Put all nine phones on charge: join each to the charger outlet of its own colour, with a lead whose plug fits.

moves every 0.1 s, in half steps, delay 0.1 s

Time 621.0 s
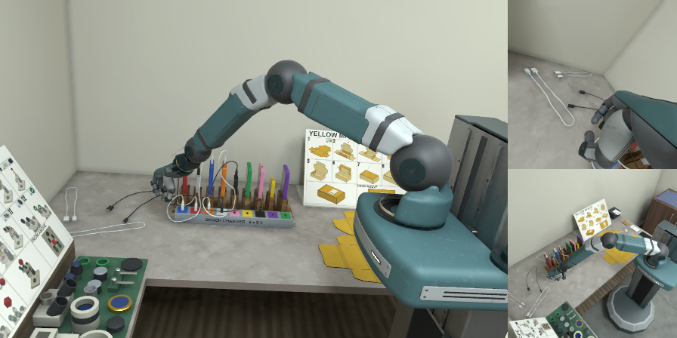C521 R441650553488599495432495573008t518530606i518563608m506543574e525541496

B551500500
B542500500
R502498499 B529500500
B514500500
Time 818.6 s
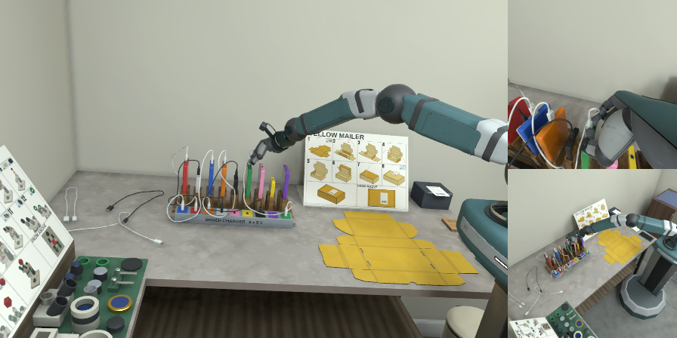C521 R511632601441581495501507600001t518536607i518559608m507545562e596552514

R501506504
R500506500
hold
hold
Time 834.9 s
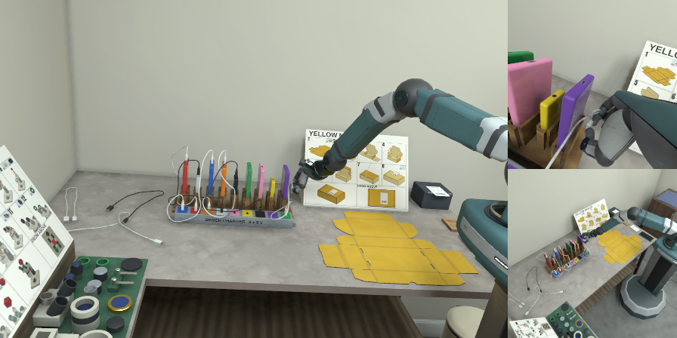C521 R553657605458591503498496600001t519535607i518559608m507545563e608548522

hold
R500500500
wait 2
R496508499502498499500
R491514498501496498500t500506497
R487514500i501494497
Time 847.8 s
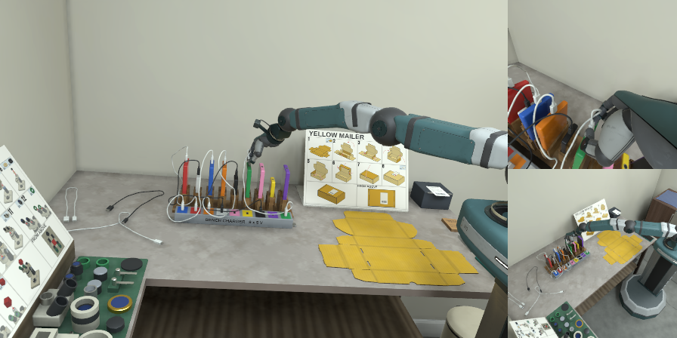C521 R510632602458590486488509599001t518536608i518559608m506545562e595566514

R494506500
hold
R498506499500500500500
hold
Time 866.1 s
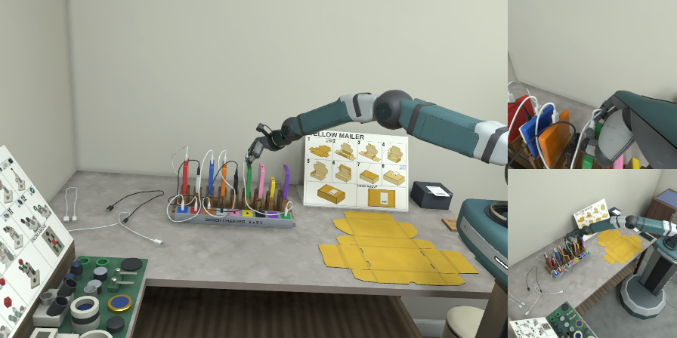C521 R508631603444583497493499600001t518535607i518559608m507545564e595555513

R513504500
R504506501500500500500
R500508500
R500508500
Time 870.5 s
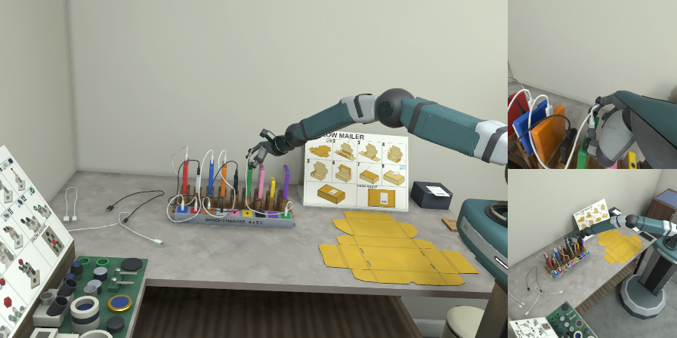C521 R511634603443582499494497600000t515537606i525557608m507546562e595554514

hold
Rm500500501
hold
Ri502492495
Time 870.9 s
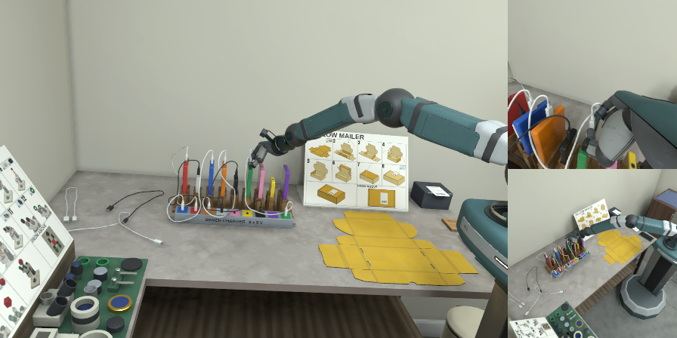C521 R511634603443582499494497600001t517536607i518559608m507546562e596554514

Rt501506498i501493496
R499500498t501505498i501494496
R499496498t501504499i501494497
R500494500i501495497
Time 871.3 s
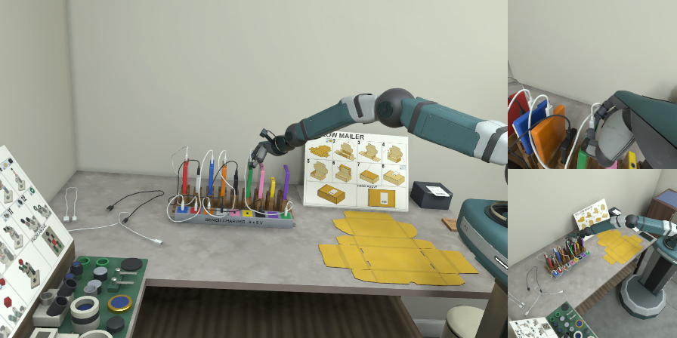C521 R511634603443582499494497600001t517536607i518559608m507546563e596554514

R500488500t501504499m500499501
R500486500m500499502
R500490500i501496498
Rt500504498m500499502
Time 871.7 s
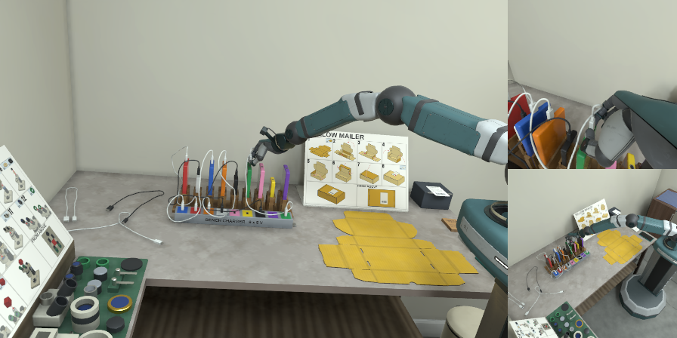C521 R511632603443582499494497600002t518535608i518558608m507545564e596552514

Rm500500502
hold
Rm500500502
hold
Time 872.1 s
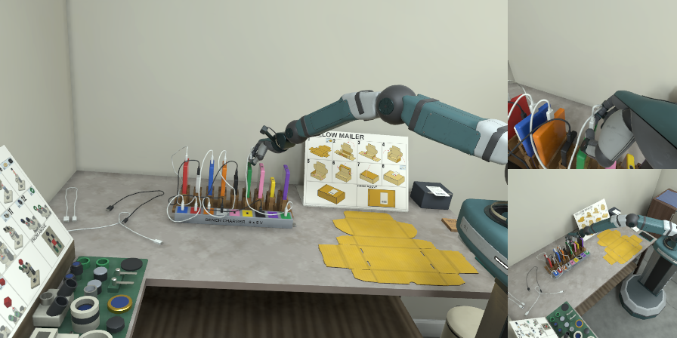C521 R511632603443582499494497600001t518535607i519559608m507544566e596552514

hold
R511504501503496495500
R519510501503494491500
R515514500
R504516501
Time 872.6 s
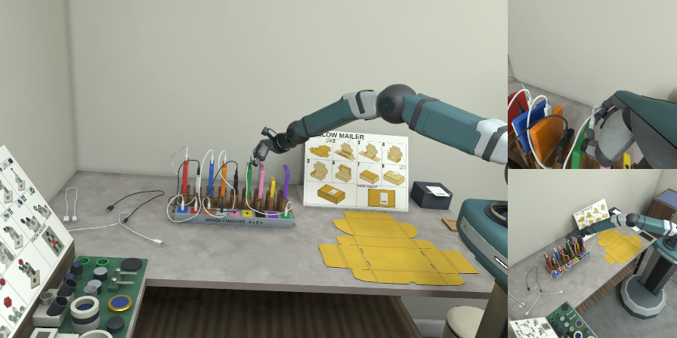C521 R513633603446584499492496600001t518535607i519559608m507544567e596551514

R496512499
R489504499500498500500
R487500498
R487500498500498500500
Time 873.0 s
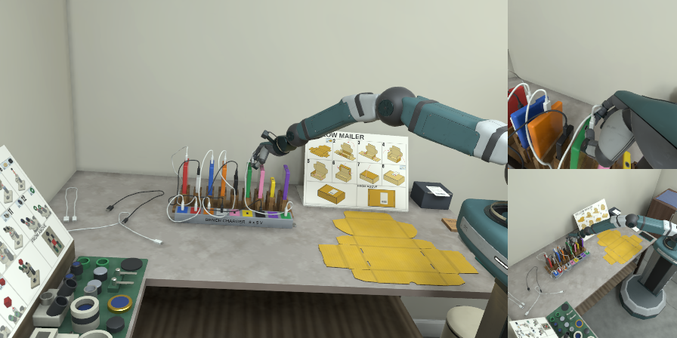C521 R513635603447585499491496599001t518535607i519559608m507544567e596553514

R485498500
R485500500500498500500
R489500499
hold
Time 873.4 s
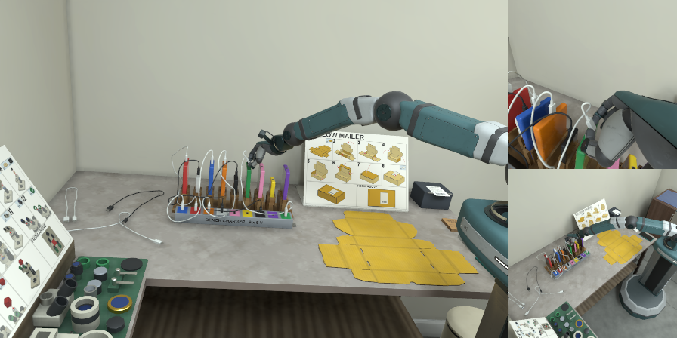C521 R510635603447585498490496599001t517535607i519559608m507544567e595556514

hold
hold
R498502501500508513500
R498504499499516523500
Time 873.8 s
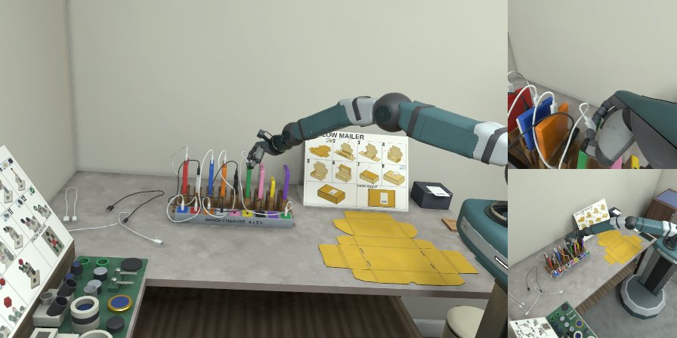C521 R509635602447585498489496599001t517535607i519559608m507544567e595557514

R497506497498516528500
R496508499499514525500
R498506499498508515500
R500504500499502502500t501504498
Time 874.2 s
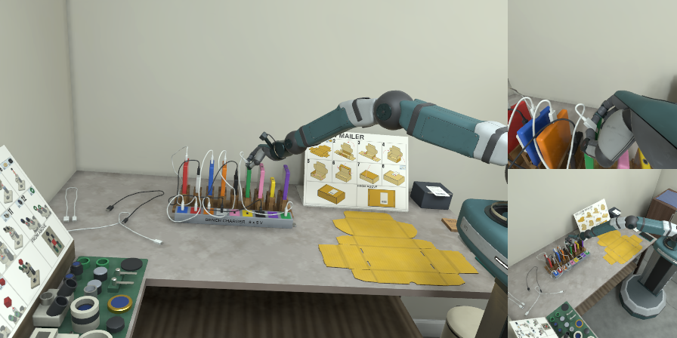C521 R508635602432573504501496600001t518535607i519559608m507544567e595556514

R502496501500494487500t501504499m500500499
R507488502503486474500
R518488503504482470500m500500501
R528494502504482470500m500500501
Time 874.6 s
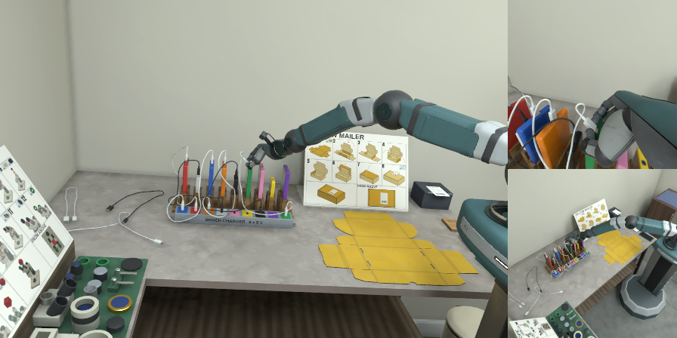C521 R509635602438578501497496600001t518535607i519559608m507544567e595555514

R534496502502488479500
R534498502501496489500
R521500500
R506500500
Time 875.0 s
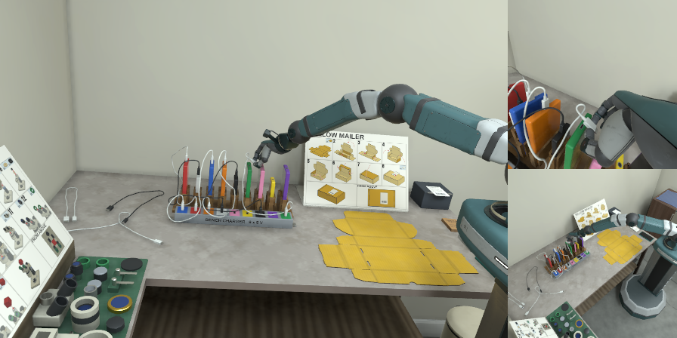C521 R516634603451587498488495599001t518535608i519559608m507544568e597551514

hold
hold
hold
hold
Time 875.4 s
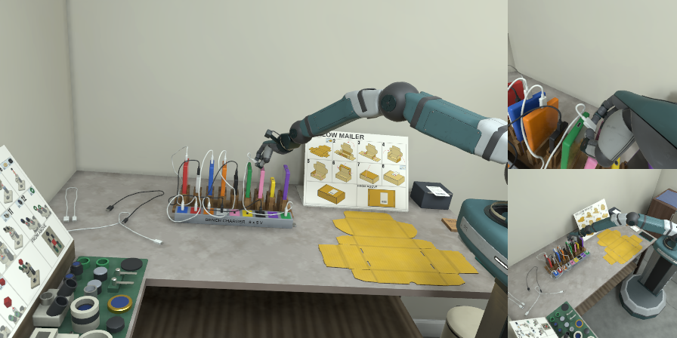C521 R517634603452587498488495599001t518535608i519559608m507544568e597550515

R502500499499500498500
R504502501501498496500
R502506501501496496500
R500510500501496496500
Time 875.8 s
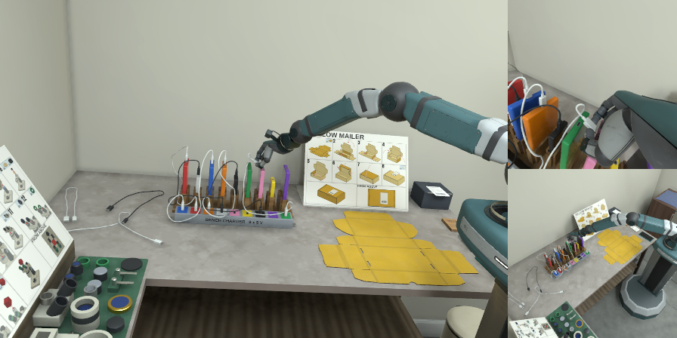C521 R518635603453588498487495599001t518535608i519559608m507544568e597550515

R499510498501496496500
R498510501501496496500
R498506501
hold
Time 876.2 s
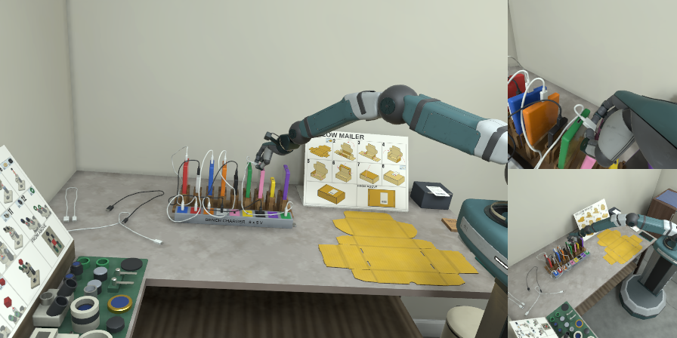C521 R517637603456590497484495599001t519535608i519559608m507544568e597552515

Rt500505497
Rm500500499
Rt500506497i500495498m500500498
Rm500500497
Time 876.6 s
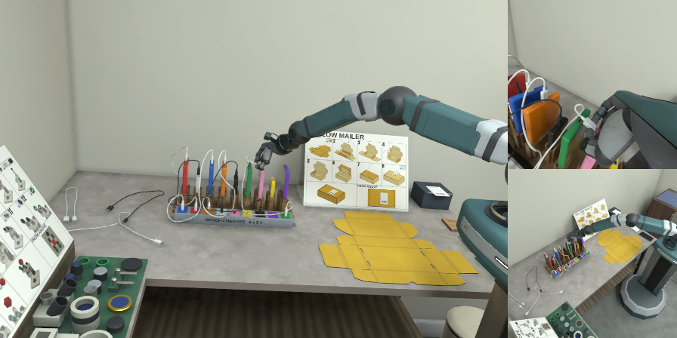C521 R517637603456590497484495599001t519535607i519559608m507544567e597553515

Rt500507497i501494497m500500497
hold
R500496500m500501498
R499488496i501495498
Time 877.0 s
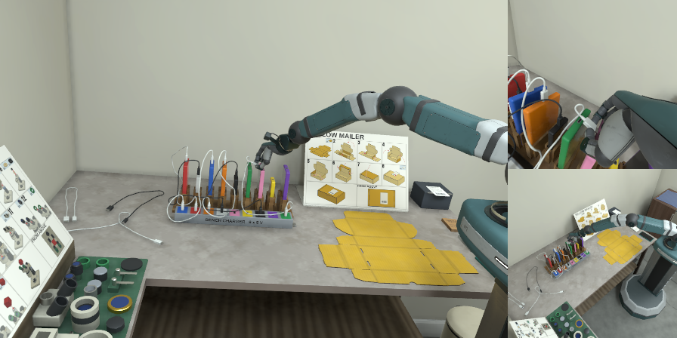C521 R517637603456590497484495599001t518535607i518558608m507544564e597553515

R500490479501496498500t501505498
R501494462501494498500t501504499i501497499m500500501
R502502464501496498500t500503499m500499503
R501508477499496498500
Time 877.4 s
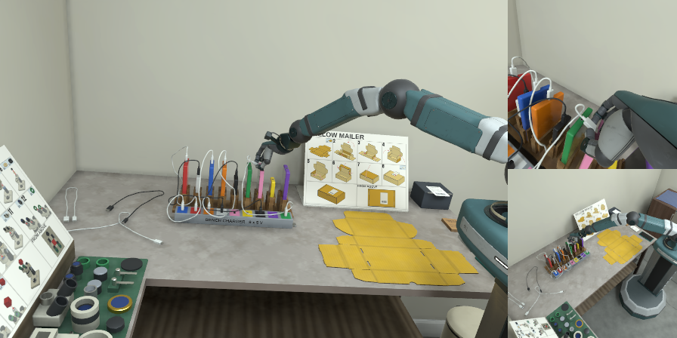C521 R518635599457590496481495598001t518535607i518559608m507545563e597547513

R499516490t500504498m500499503
R497520497499498498500m500500502
R496514499
R494508500
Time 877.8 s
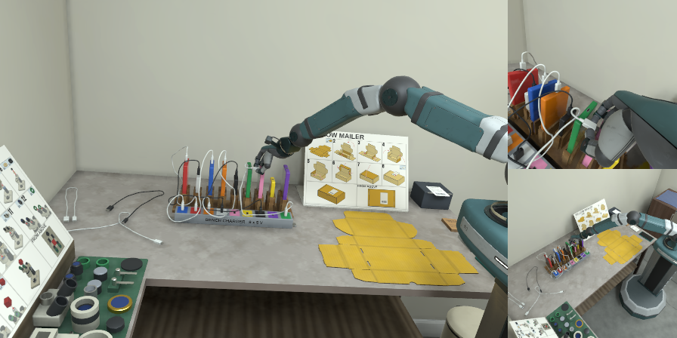C521 R517638596458591495479495598001t518535607i519559608m507544567e596547513

hold
Ri500496499
R498506499500500500500t501505498i500496498m500500499
Ri500495498m500500498
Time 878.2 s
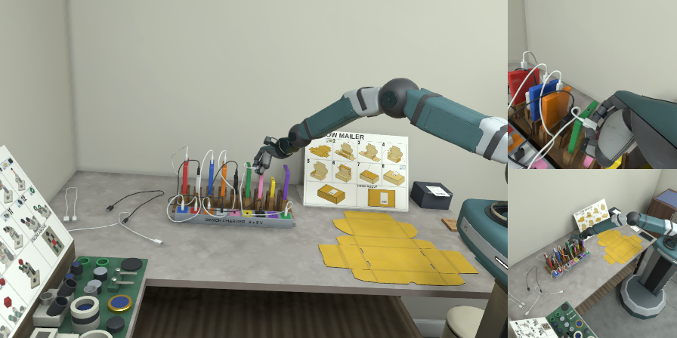C521 R517638596459591495479495598001t518535607i519559608m507544567e596547513

Rt501506498m500500497
R500506500
Rm500501498
hold
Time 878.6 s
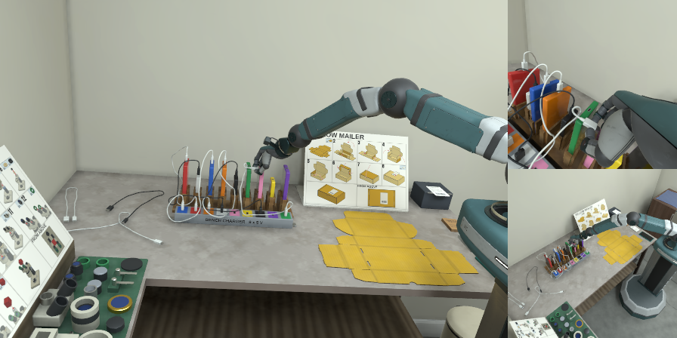C521 R517638596458591496479495598001t518536606i518559608m507544564e596547513

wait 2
R496504499
R492504500
R492502500500498500500
R494500500t500503499i500496499m500499501
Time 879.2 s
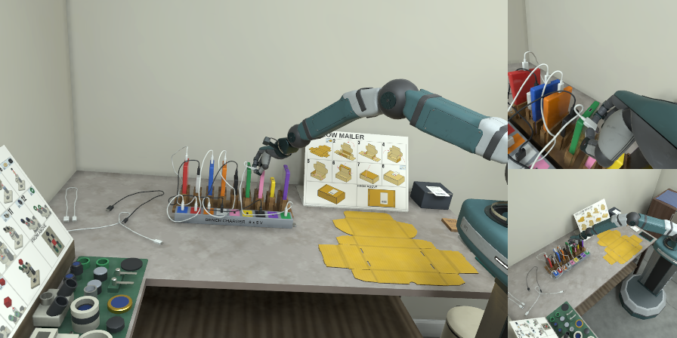C521 R516638596458591495479495598001t518536607i518559608m507545564e596548513

Rt500504499m500499502
Ri501496498
hold
Rm500500501
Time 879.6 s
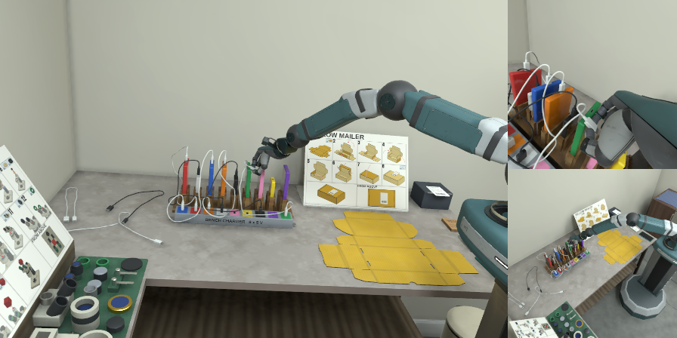C521 R515638596459591495478495597001t518535607i518559608m507544565e595549513

Rt501504498m500500501
Ri500497499m500500502
hold
hold
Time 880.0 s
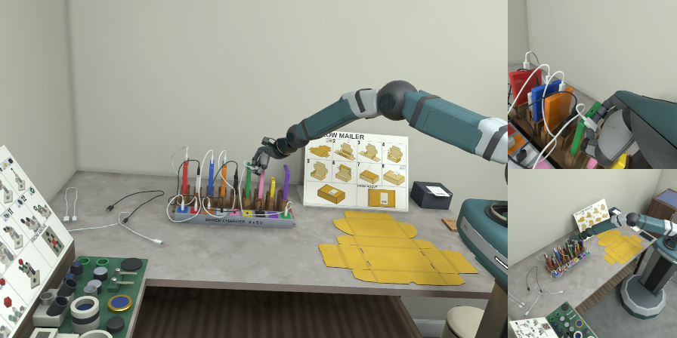C521 R515638596459591495478495597001t518535607i518559608m507544566e595549513

Rm500500501
hold
R502500499
R508500500499500498500
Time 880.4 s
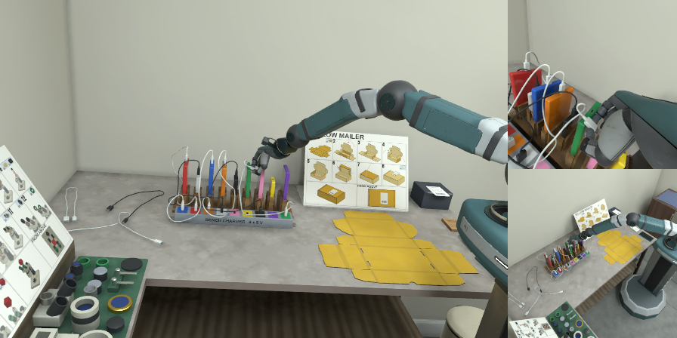C521 R515638596459591495478495597001t518535607i518559608m507544568e595549513

R513500500
R511500501501498496500
R508502500501496496500
R504506501501496496500
